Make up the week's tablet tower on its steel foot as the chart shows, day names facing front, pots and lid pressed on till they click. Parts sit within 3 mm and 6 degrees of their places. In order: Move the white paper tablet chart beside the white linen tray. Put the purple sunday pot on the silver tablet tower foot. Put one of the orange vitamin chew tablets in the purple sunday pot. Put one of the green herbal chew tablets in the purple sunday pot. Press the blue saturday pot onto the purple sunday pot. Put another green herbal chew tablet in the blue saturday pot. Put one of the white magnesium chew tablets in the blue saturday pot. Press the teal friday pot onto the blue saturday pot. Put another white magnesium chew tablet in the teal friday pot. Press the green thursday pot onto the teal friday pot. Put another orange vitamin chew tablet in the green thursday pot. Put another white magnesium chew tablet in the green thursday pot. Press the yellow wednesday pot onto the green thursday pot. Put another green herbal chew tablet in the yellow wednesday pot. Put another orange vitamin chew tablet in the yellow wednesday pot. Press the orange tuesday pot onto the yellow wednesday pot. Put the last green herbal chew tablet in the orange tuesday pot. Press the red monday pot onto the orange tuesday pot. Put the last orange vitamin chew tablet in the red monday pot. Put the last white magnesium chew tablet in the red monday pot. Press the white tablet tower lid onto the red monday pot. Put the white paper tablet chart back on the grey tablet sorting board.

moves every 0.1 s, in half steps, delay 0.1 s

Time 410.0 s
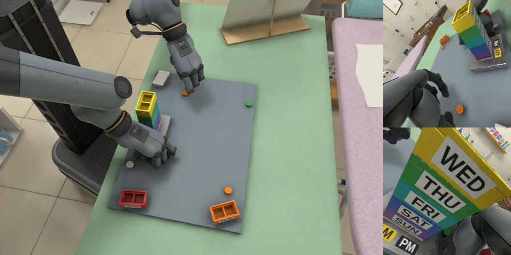C556 R467666343498600493596500471010t517528607i526565608m506544573r487540565e399548322 L488656394508600505453500588015t517476607i526432609m506456575r487459567e468616504

R499436498511500496500
R497446499
R498464501
R503482501e502478508
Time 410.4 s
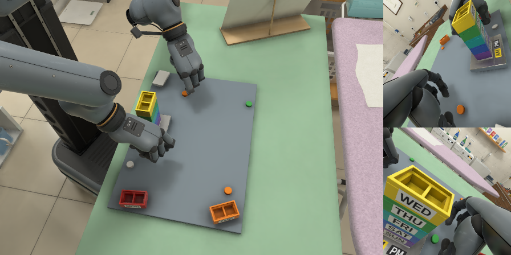C556 R467655342500600500596500471014t517525608i526568609m506544574r487540566e393539321 L488656394508600505453500588015t517476607i526432609m506456575r487459567e468616504

Re506488506
R500500500
hold
hold
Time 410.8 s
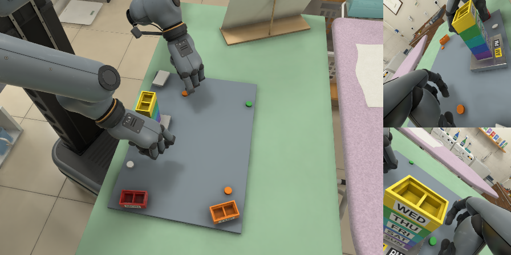C556 R467653342500600500596500471014t517525608i526568609m506544575r487540567e393537322 L489656394508600505453500588015t517476607i526432609m506456575r487459567e468616504

hold
R500516500497500502500
R501536502492500502500
R499550503490500503500
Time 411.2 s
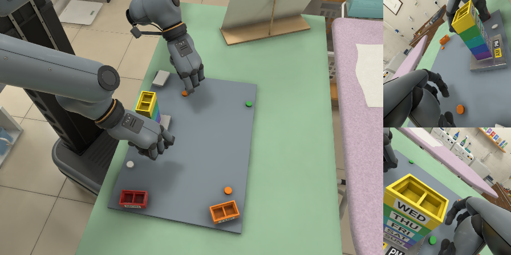C556 R467654342499600499596500471014t517525608i526568609m506544575r487540567e394537322 L488656394508600505453500588015t517476607i526432609m506456575r487459567e468616504

R498554501490500503500
R498544501492500502500
R499528503494500501500
R500518500
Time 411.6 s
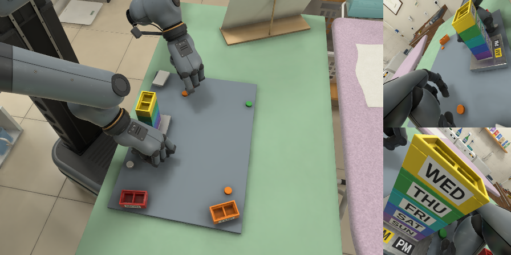C556 R467664342497600492596501471014t517525608i526568609m506544575r487540567e399546322 L488656394508600505453500588015t517476607i526432609m506456575r487459567e468616504

R500514500
R500508500
Ri500501501
hold
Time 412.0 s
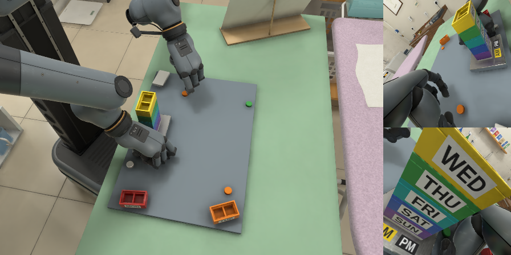C556 R467667342497600491596500471014t517525607i526567608m506544575r487540567e400548322 L488656395508600505453500588015t517476607i526432609m506456575r487459567e468616504

Rt500499501i500501502
R498504501
R497492499506500499500i500502502
R499476498510500497500
R501452497511500496500
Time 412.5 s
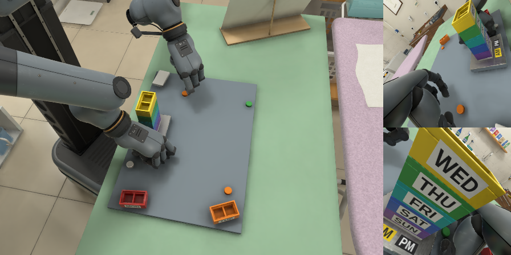C556 R467665342498600494596500471015t517524608i526568610m506544575r487540567e399547322 L489656394508600505453500588015t517476607i526432609m506456575r487459567e468616504

R499436498510500497500i500500499
R497444499506500499500i500499499e464470494
R498462501
R500482500
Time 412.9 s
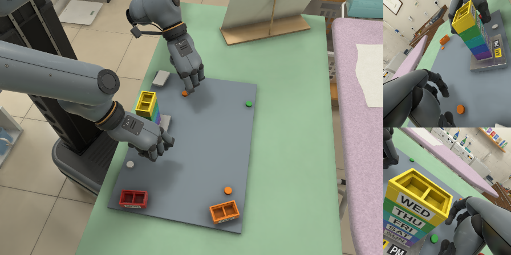C556 R466654342500600500596500471015t517524608i526568609m506544575r487540567e392540321 L488656395508600505453500588015t517476607i526432609m506456575r487459567e468616504

hold
hold
hold
R501518502496500500500
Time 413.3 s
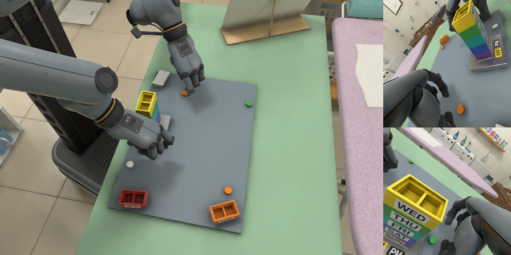C556 R467653342500600500596500471015t517524608i526568609m506544575r487540567e391538320 L489656394508600505453500588015t517476607i526432609m506456575r487459567e468616504

R501536502492500502500
R501550502490500503500
R504554502489500502500
R501544502
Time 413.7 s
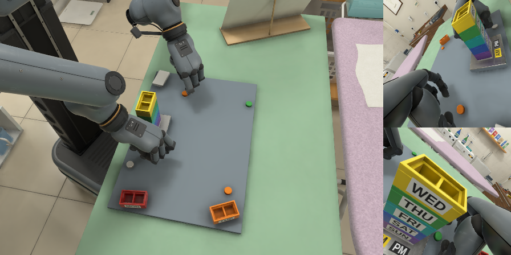C556 R467661342498600494596500471015t517524608i526568609m506544575r487540567e395544321 L488656394508600505453500588015t517476607i526432609m506456575r487459567e468616504

R499528503496500500500
R500518500
R500514500
R497510499
